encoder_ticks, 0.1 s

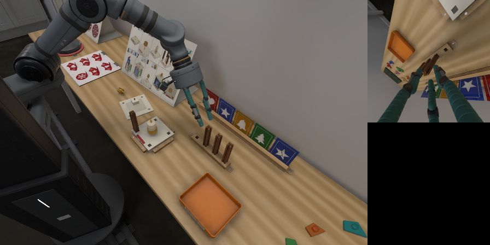R joints 65 40 43 81 -57 50 -19, -147 -621 948, -54 -20 -82, 77 29 -57, 38. Torso joints 730. Base. Camera -571 -370 1490, 60 -25 -76, -36 -93 2
2789,2505,2542,2969,1404,2613,1827,38,730,0,0,2048

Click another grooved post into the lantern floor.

2792,2504,2549,2965,1403,2608,1829,38,730,0,0,2048
